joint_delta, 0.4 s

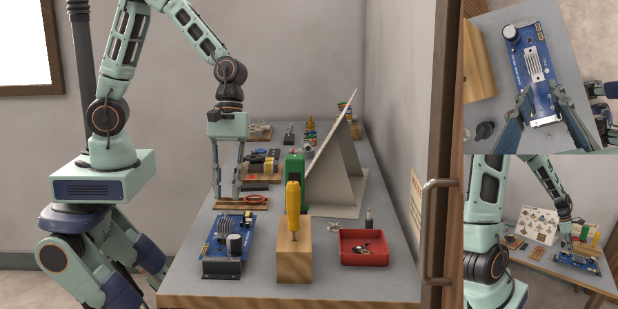R joints -12 17 -36 120 -14 41 -102, 394 -232 122, -3 -34 -94, -100 1 3, 30. Torso joints 284. Base. Camera 612 -1420 556, -16 95 -28, 99 15 -5

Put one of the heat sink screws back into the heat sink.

R551488589495673552401496 B500500500
